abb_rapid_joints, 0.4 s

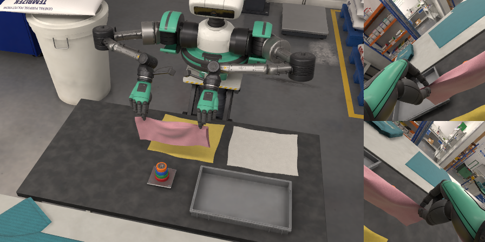R joints 95 71 -81 131 52 -71 64, 492 -197 228, 20 1 -98, 98 3 20, 0, tips 15 39 123, 16 54 124, 6 45 66, -10 42 58, -22 41 53. L joints 112 36 -98 122 52 -83 91, 491 33 233, 22 0 -98, -98 -2 -22, 0, tips 15 -38 123, 16 -54 124, 6 -44 66, -10 -42 58, -22 -41 53. Torso joints 262. Base. Camera 1528 200 1193, -72 -17 -67, -24 97 1
T_ROB_R: MoveAbsJ [94.7,70.6,-81.4,131.1,51.8,-71.1,63.8], vmax, fine, tool0;
T_ROB_R: g_MoveTo 0.0;
T_ROB_R: Set_thumb [15.3,38.8,123.3];
T_ROB_R: Set_index [16.4,54.0,124.4];
T_ROB_R: Set_middle [6.3,44.6,65.8];
T_ROB_R: Set_ring [-9.8,42.1,58.4];
T_ROB_R: Set_little [-21.8,40.9,52.9];
T_ROB_L: MoveAbsJ [111.6,36.0,-97.6,121.8,51.8,-83.1,91.4], vmax, fine, tool0;
T_ROB_L: g_MoveTo 0.0;
T_ROB_L: Set_thumb [15.4,-37.9,123.2];
T_ROB_L: Set_index [16.4,-54.4,124.4];
T_ROB_L: Set_middle [6.3,-43.8,65.6];
T_ROB_L: Set_ring [-10.0,-42.2,58.3];
T_ROB_L: Set_little [-21.8,-41.0,53.5];
Set_torso [261.8];
Set_base [0.0,0.0,0.0];

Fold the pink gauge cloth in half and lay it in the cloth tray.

T_ROB_R: MoveAbsJ [93.9,50.3,-83.6,119.3,40.5,-74.4,72.2], vmax, fine, tool0;
T_ROB_R: Set_thumb [15.9,41.5,122.5];
T_ROB_R: Set_index [16.4,51.3,123.5];
T_ROB_R: Set_middle [6.3,44.6,65.9];
T_ROB_R: Set_little [-21.1,40.8,52.2];
T_ROB_L: MoveAbsJ [109.6,49.8,-99.5,119.4,44.6,-71.4,80.9], vmax, fine, tool0;
T_ROB_L: Set_thumb [15.6,-39.9,122.7];
T_ROB_L: Set_index [16.5,-52.1,123.6];
T_ROB_L: Set_middle [6.3,-43.8,65.7];
T_ROB_L: Set_ring [-10.1,-42.2,58.2];
T_ROB_L: Set_little [-21.4,-41.0,53.7];
Set_base [-0.1,0.0,0.0];
